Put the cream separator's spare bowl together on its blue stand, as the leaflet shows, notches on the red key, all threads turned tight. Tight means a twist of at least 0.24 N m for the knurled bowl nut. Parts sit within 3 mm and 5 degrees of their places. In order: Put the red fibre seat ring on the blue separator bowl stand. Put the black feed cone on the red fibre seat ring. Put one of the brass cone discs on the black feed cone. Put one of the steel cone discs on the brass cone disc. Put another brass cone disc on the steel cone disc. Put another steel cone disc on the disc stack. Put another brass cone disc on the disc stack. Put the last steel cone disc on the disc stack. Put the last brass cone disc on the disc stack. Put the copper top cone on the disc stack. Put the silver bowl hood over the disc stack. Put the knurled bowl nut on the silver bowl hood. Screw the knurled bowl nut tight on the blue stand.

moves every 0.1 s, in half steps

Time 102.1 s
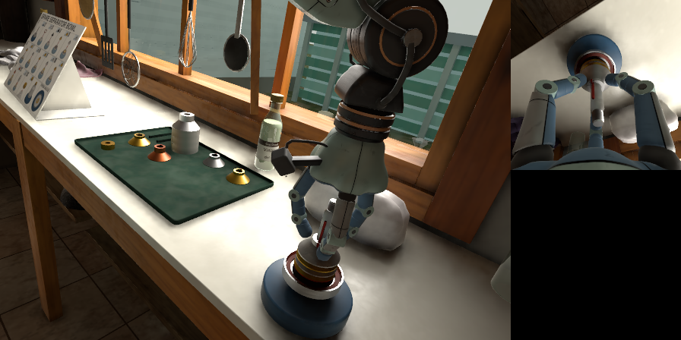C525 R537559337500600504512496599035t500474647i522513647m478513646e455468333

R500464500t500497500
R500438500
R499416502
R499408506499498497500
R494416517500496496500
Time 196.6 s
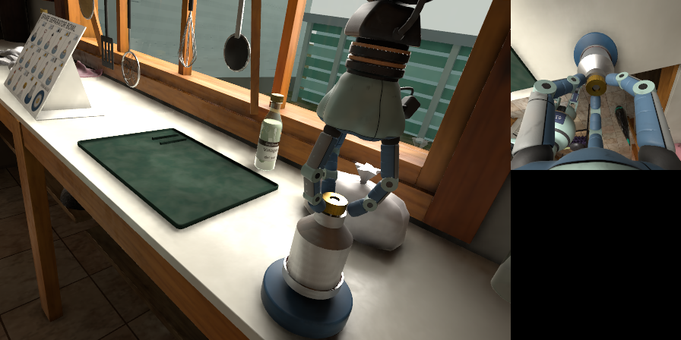C525 R536544337500600499517499401035t500474647i522513647m478512647e452464334

R500500500500398500500
R500500500500398500500
R500500500499396502500
R501500498499398502500
R500500500499398502500
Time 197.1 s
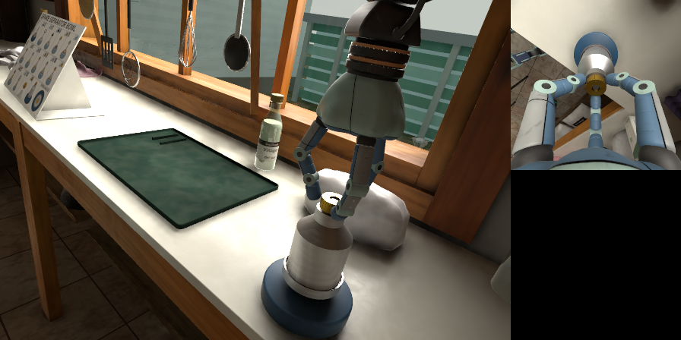C525 R536544337501600499591499458035t500474647i522513647m478512647e451464334

R500500500502398501500
R500500500502398501500
R500500500499396502500
R500500500499398502500
R500500500500398500500
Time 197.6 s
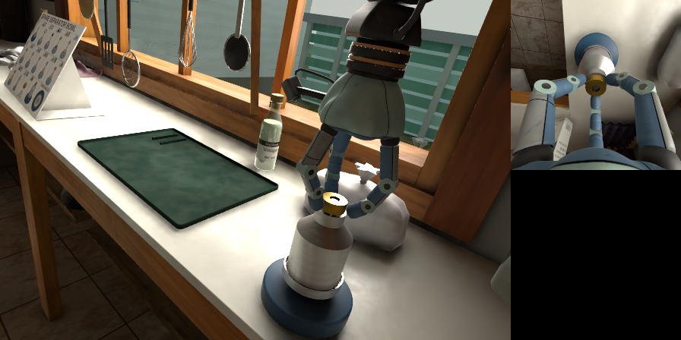C525 R536544337500600499590500543035t500474647i522513647m478512647e452464334

R500500500500398500500
R500500500499398502500
R500500500499398502500
R500500500500398500500
R500500500500398500500
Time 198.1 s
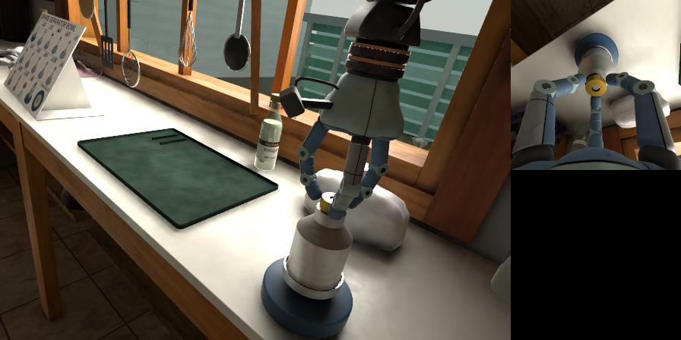C525 R536544337501600499505501600035t500474647i522513647m478512647e451464334

R500500500499398502500
R500500500499398502500
R500500500502398501500
R500500500502398501500
R500500500500398500500
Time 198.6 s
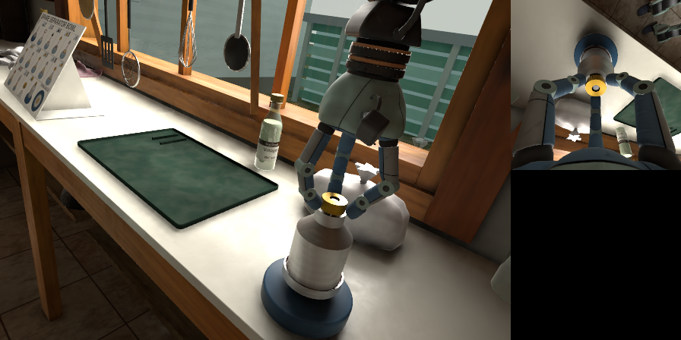C525 R536544337501600500420501560035t500474647i522513647m478512647e452464334

R500500500500398500500
R500500500500422500500
R500500500500462500500
hold
hold
Rt500505500i496497500m506497500
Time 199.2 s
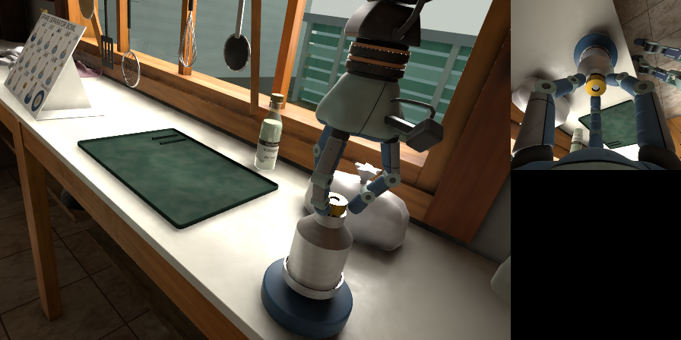C525 R536544337501600500402501518035t500474647i522513647m478512647e451464334

hold
Rt500505500i496497500m506497499
Rt500502499i497499499m504498498
Rt500506497i492496496m509495495
Rt500510495i487493493m514492493
R500500500500524500500t500511495i486492493m515492492
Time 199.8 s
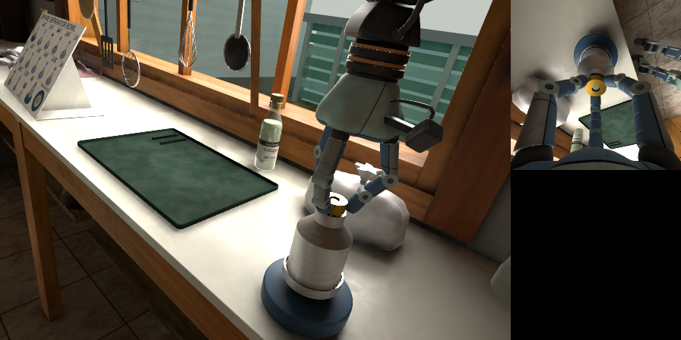C525 R536544337501600500402501521027t500479646i518511646m482510647e451464334

R500500500500564500500
R500500500500592500500t500507497i491495496m510494495
R500498500498600499500i490495495m510493495
R498498499498602499500t500509497i488495495m511492495
R498500499500602500500t500510496i486494494m512491494
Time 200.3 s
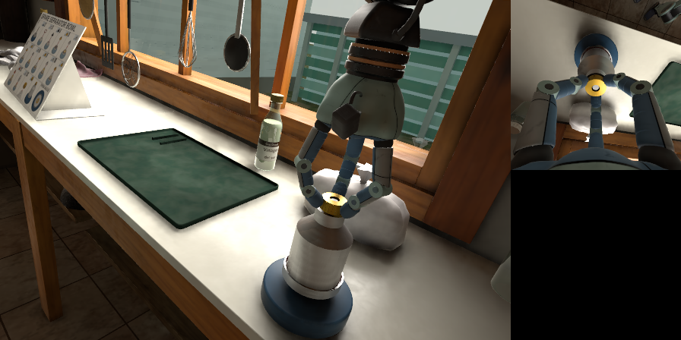C525 R536544337501600499454501589026t500478646i519510646m482511647e451464334

R498500499501604498500m513491493
R500498500501604498500
R500498500500602500500m514491493
R500500500500602500500
R498500499500604500500
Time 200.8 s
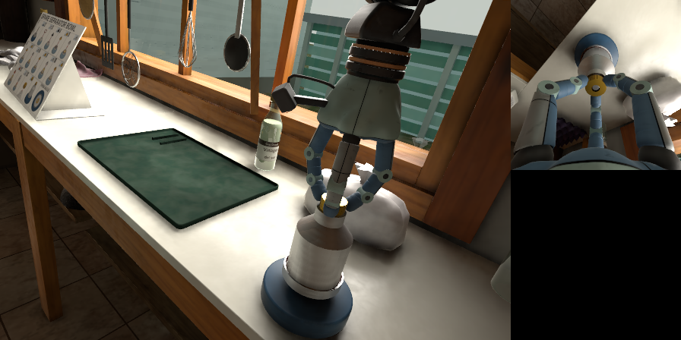C525 R536544337501600499548500588026t500479646i519510646m482510647e452464334

R498500499500602500500
R498500499500602500500
R498498499501602498500
R500500500499602497500
R500500500498604499500
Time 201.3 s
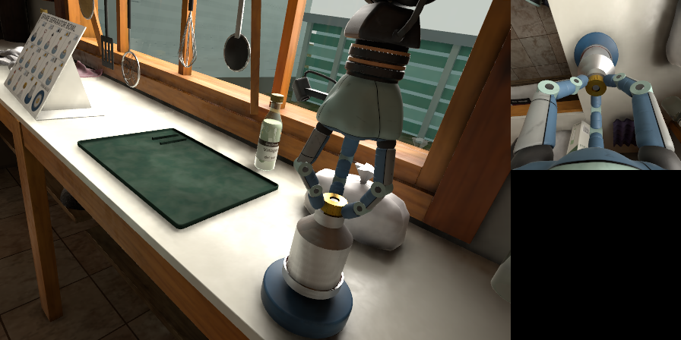C525 R536544337501600499599499510026t500479646i519510646m482511647e451464334

R500498500500602500500t500510496m513490493
R500500500501602498500
R499500502501602498500
R499498502500602500500
R500500500500602500500
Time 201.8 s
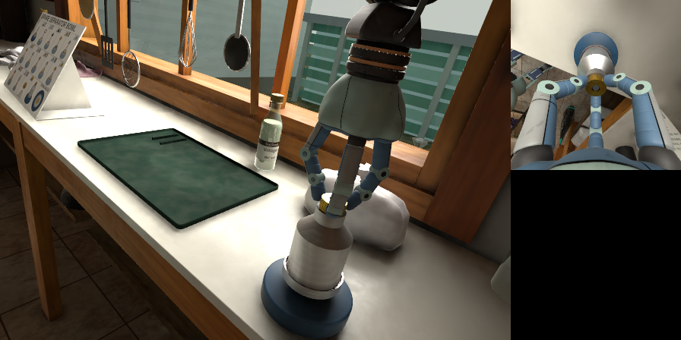C525 R536544337500600499564499423026t500479646i518510646m482510647e452464334

R500500500499602497500
R500498500499602497500
R500500500500602500500
R500500500500602500500
R500498500500602500500
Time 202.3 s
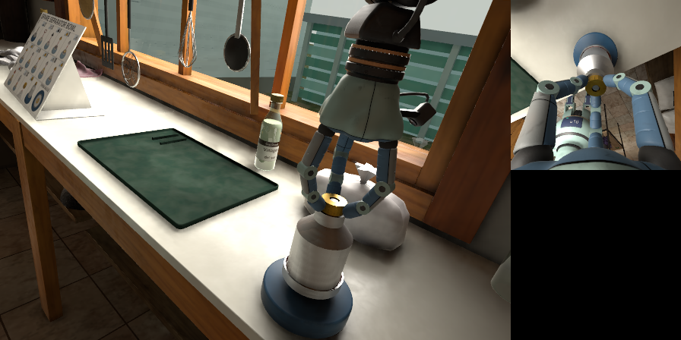C525 R536544337500600499473500404026t500479646i519510646m482510647e452464334

R500500500501602498500
R500500500499604497500
R500498500498602499500
R500500500500602500500
R500500500500580500500
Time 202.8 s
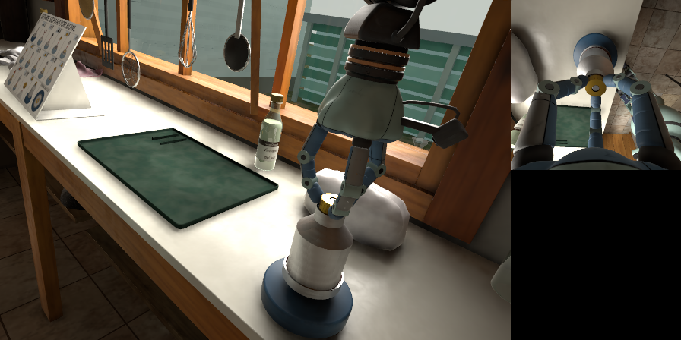C525 R536545337501600500406500466026t500479646i519510646m482510647e451464334

R500498500500540500500
Rt500509496i488495494m511491494
Rt500507497i490496496m508492496
hold
Rt500504499i495498498m505496498
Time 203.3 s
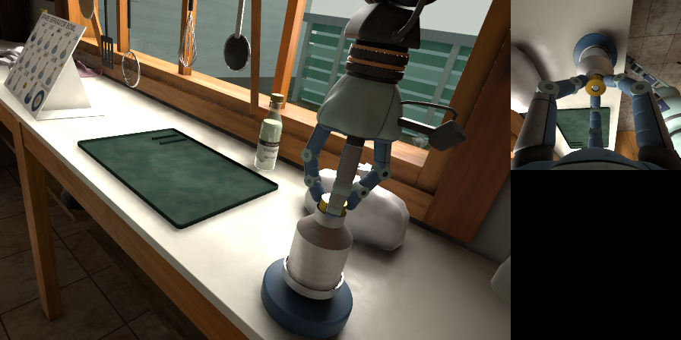C525 R536544337501600499403500475028t500478647i519511647m481510647e452464334

Rt500501500i500499500m501500500
Rt500498500i502501500m499501500
R500500500t500497500i502501500m498501500
Rm498501499
Rt500500499
Rm498501500
Rt500499500i501501500m499501500
R500500500500478500500m499501500
R500502500500440500500i501501500
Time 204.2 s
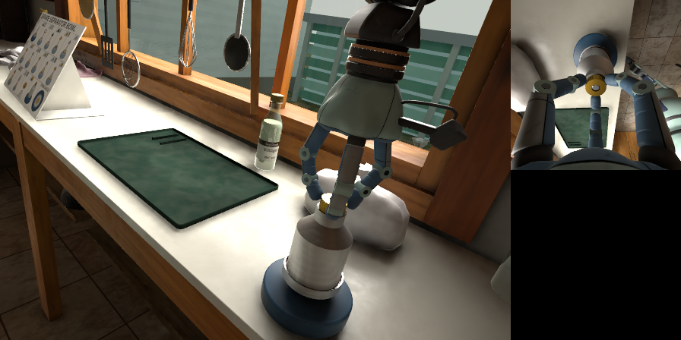C525 R536544337501600499405500469034t500475646i522512647m478512647e452464334

R500502500500414500500
R500500500500404500500
R500500500500404500500
R500500500499406502500
R500500500499406502500
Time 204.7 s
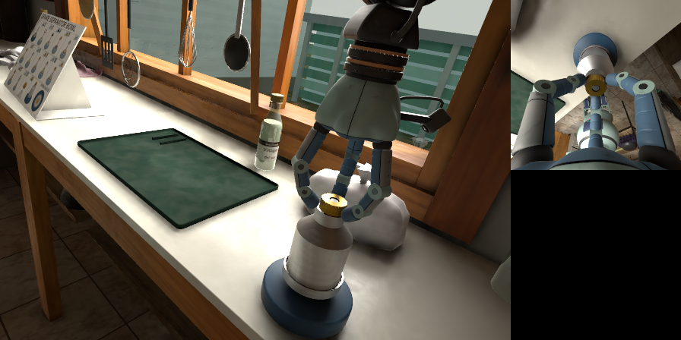C525 R536545337501600499463499407035t500474646i522513647m478513647e452464334

R500500500502404501500
R500500500502404501500
R500500500500406500500
R500500500500406500500
R500500500499406502500
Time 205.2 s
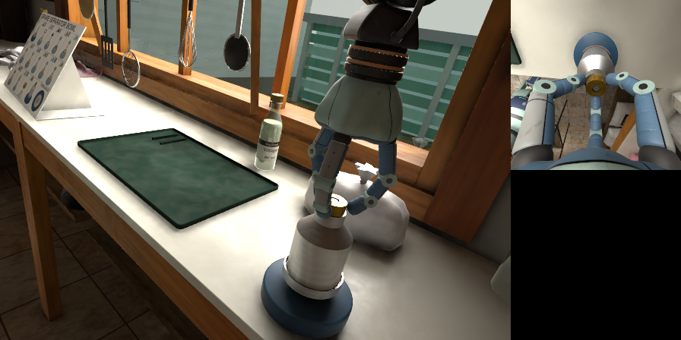C525 R536545337501600500550499413035t500474646i522513647m478513647e451464334

R500500500499404502500
R500500500500404500500
R500500500500404500500
R500500500499404502500
R500500500501426503500
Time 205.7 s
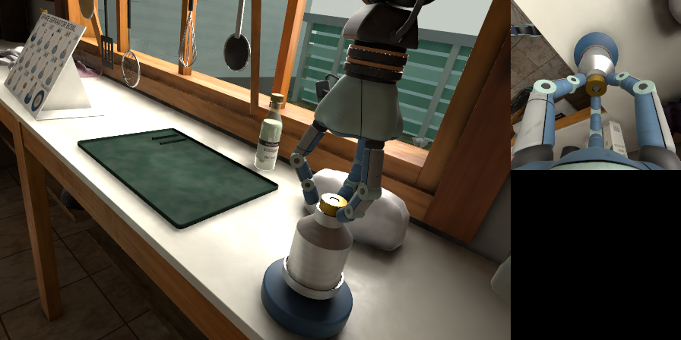C525 R536545337501600499599499487035t500474646i522513647m478513647e451464334

R500500500502464501500
R500500500500492500500
hold
Rt500504500i495497500m504498500
hold
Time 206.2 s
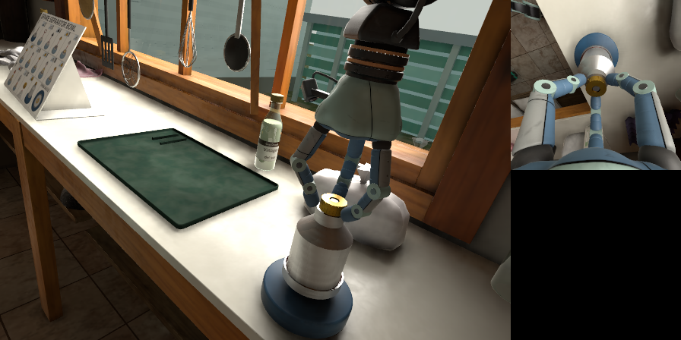C525 R536545337500600499600500502034t500475646i521512647m478512647e452464334

Rt500504500i495497500m504497500
Rt500504500i499500500m501500500
Rt500503499i494497498m505497498
Rt500509496i486492493m514492493
Rt500516492i478487487m522487487
Rt500517491i476486485m523486486
R500498500500522500500i477487486
R500498500500564500500t500516492m522487487
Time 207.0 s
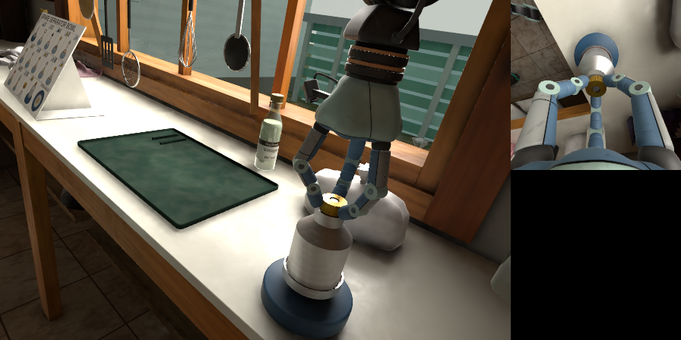C525 R536545337500600499600500495025t500480646i518510646m482511646e452464334

R500498500501590498500
R500498500499596497500
R500498500498598499500
R500498500500598500500
R500498500501598498500
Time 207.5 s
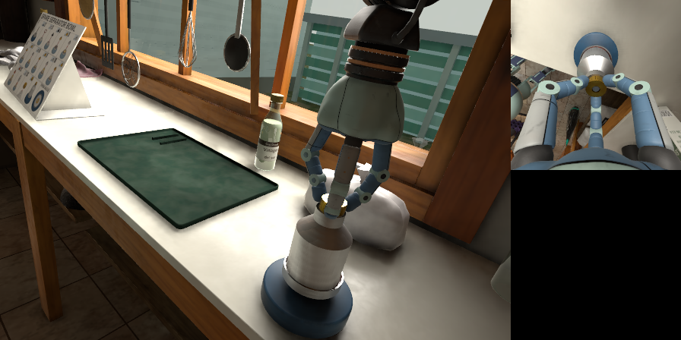C525 R536545337500600499559499419025t500480646i518510646m482511646e452464334

R498498499501598498500
R500498500500598500500
R500498500500600500500i475490486m520486487
R500498500499592497500
R500500500498578499500i473494486m517481488
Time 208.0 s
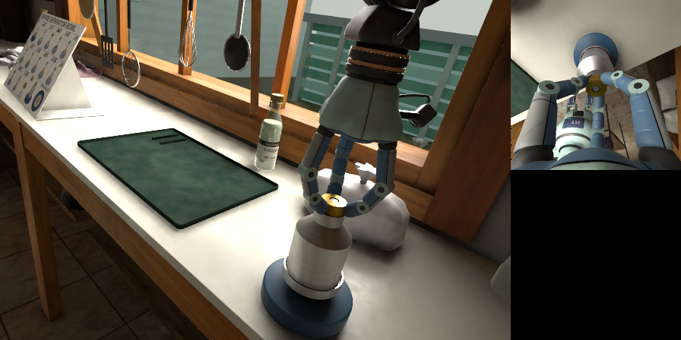C525 R536545337501600499473500404025t500480646i520504646m486516646e452464334

R498498499500562500500i472497486m515478488
R498498499500548500500i472500487m513475488
R498498499500532500500i471502486m513474487
Ri470504486m512473487
hold
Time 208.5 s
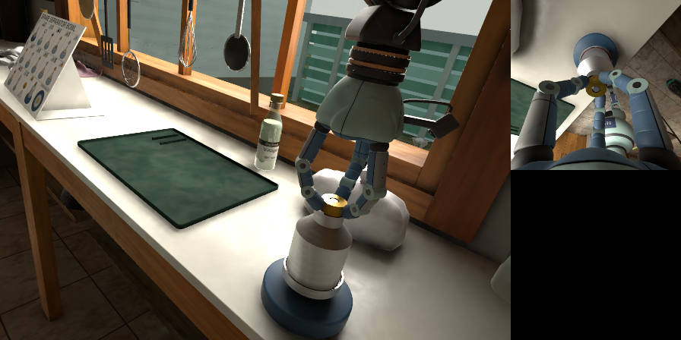C525 R536545337500600500439500421025t500480646i520502646m486516645e452464334

Rt501516492i469505486m512472487
hold
Rt500508497i484499494m509488495
Rt500501500i500499500m502502500
Rt500498500i502501500m500503500
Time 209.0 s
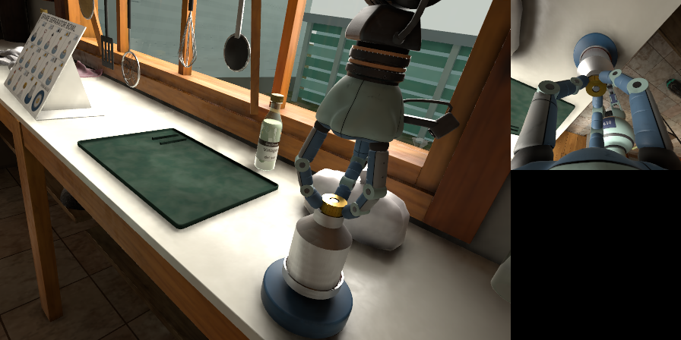C525 R536545337500600499439500420027t500479646i522501646m484514646e452464334

Rt500496500i503503500m497503500
hold
hold
Ri502504500m498500500
Rt500499500i500506500m497498500
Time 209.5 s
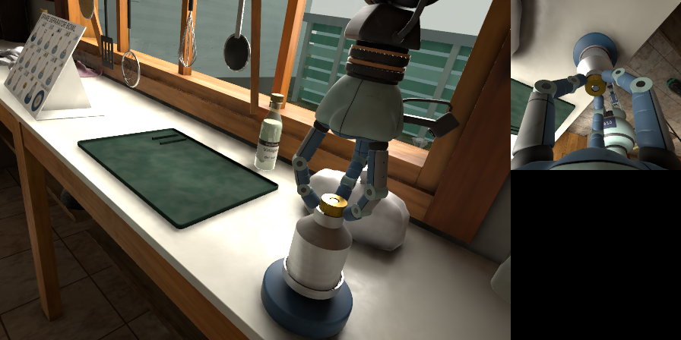C525 R536545337500600499439500421034t500475646i525505646m481517646e452464334

Rt500498500i499507500m497497500
Ri499505500m497498500
R500492500t500488500i509509500m489504500
R500480500
R496460500501502494500m492504500
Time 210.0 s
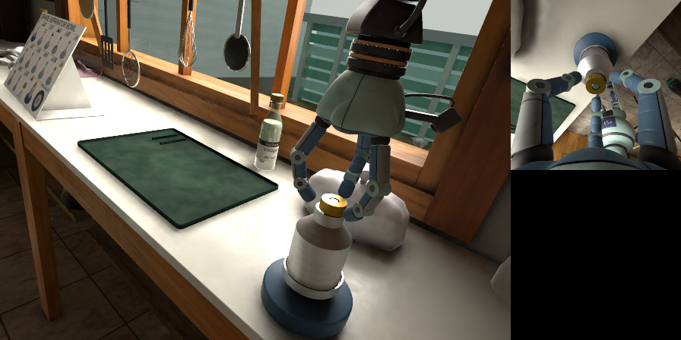C525 R536543337500600499439500421052t500465646i530516646m471517646e451464334

R487438500501502483500
R470422499503500470500
R451414497502500457500
R438422496503500455500
R432442495503498464500
